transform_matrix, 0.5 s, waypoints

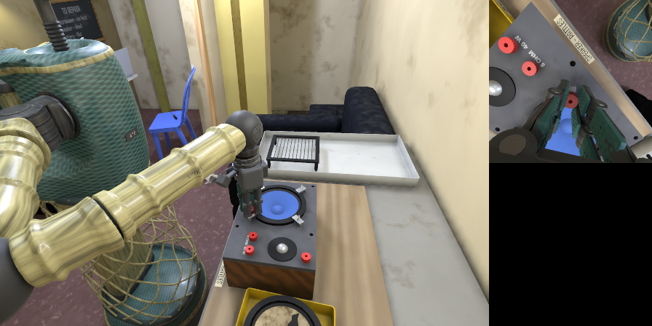R 663 -150 1041, 0 0 -100, -61 79 0, 15. Base. Camera 854 -664 1551, -30 78 -56, 95 31 -8
matrix: -0.794 -0.608 0.004 0.663 -0.608 0.794 -0.003 -0.150 -0.001 -0.004 -1.000 1.041; gripper: 0.015
base: 0.000 0.000 0.000

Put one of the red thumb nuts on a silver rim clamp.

matrix: -0.794 -0.607 0.004 0.663 -0.607 0.794 -0.003 -0.150 -0.001 -0.004 -1.000 1.036; gripper: 0.000
